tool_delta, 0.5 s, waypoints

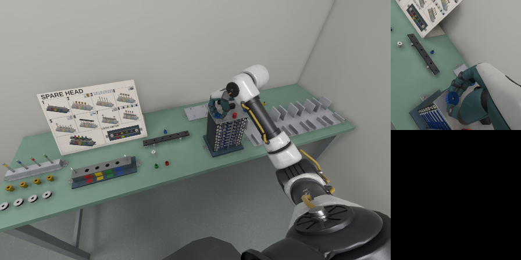R 93 470 551, 0 100 -1, -68 1 73, 19, tips 13 28 124, 25 62 125, 6 62 125, -10 40 63, -21 39 57. Base. Head -28 45. Camera 713, 0 71 70, 100 0 0

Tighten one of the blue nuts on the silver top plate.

R499501499500500521485t508537483i496480492m500482491r500501494l500500496
